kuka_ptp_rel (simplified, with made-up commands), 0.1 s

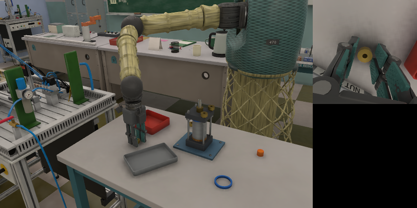R joints 88 69 74 89 -90 -72 -38, 727 -579 21, 0 0 -100, -84 54 0, 33. Torso joints 671. Base. Camera 1600 -281 607, -88 -21 -43, -21 98 -5

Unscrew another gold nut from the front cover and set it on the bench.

; hold
